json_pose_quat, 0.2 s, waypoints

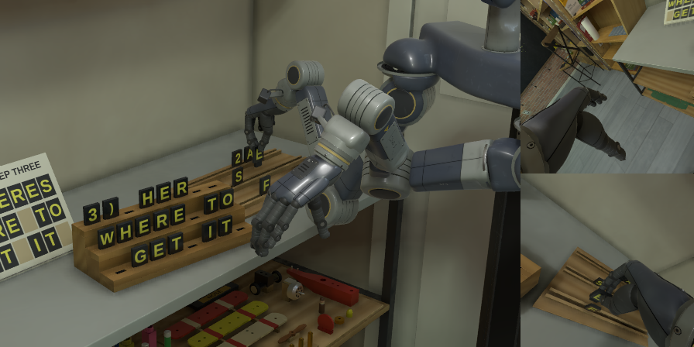R 240 -589 155, 2 -8 -100, 37 -93 8, 3, tips 15 37 124, 24 54 125, 7 56 125, -10 42 56, -22 42 51. L 505 114 261, 0 0 -100, -100 0 0, 96, tips 15 12 123, 21 -106 124, 4 -106 125, -13 -107 122, -28 -104 102. Base. Camera 1078 1220 843, -40 -85 -36, -91 42 2
{"right": {"position": [0.240, -0.589, 0.155], "rotation": [0.039, 0.982, 0.187, 0.003], "gripper": 0.003, "thumb": [0.015, 0.037, 0.124], "index": [0.024, 0.054, 0.125], "middle": [0.007, 0.056, 0.125], "ring": [-0.010, 0.042, 0.056], "little": [-0.022, 0.042, 0.051]}, "left": {"position": [0.505, 0.114, 0.261], "rotation": [0.000, -0.707, 0.707, 0.002], "gripper": 0.096, "thumb": [0.015, 0.012, 0.123], "index": [0.021, -0.106, 0.124], "middle": [0.004, -0.106, 0.125], "ring": [-0.013, -0.107, 0.122], "little": [-0.028, -0.104, 0.102]}, "base": [0.000, 0.000, 0.000]}

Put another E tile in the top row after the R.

{"right": {"position": [0.286, -0.567, 0.164], "rotation": [0.037, 0.983, 0.178, 0.004], "gripper": 0.000, "thumb": [0.017, 0.054, 0.118], "index": [0.022, 0.045, 0.122], "middle": [0.006, 0.049, 0.122], "little": [-0.021, 0.042, 0.051]}, "left": {"rotation": [0.000, -0.707, 0.707, 0.001]}}
